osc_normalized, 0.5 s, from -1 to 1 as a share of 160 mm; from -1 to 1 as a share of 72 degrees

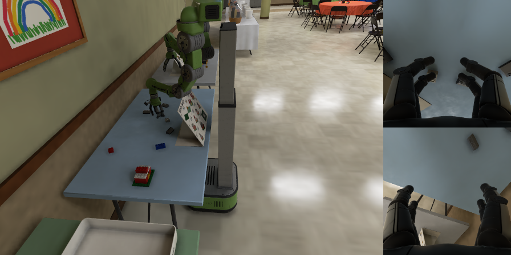R 360 -487 1043, 0 0 -100, 90 43 0, 126, tips 18 -74 147, 18 74 147, -18 74 147, -18 -74 147. L 413 -42 825, 0 1 -100, 75 -67 -1, 49, tips 18 33 146, 18 -33 146, -18 -32 146, -18 33 146. Base. Camera -103 1434 1680, 14 -83 -54, -99 -13 -6

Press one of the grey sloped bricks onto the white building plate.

[0.001, -0.002, -0.001, 0.000, 0.000, 0.000, -1.00, 0.000, 0.000, 0.000, 0.000, 0.000, 0.000, 0.000, 0.000, 0.000, 0.000, 0.000, 0.000, -0.098, -0.581, -0.080, 0.000, 0.001, -0.211, 0.22, 0.000, 0.000, 0.000, 0.000, 0.000, 0.000, 0.000, 0.000, 0.000, 0.000, 0.000, 0.000, 0.000, 0.000, 0.000]
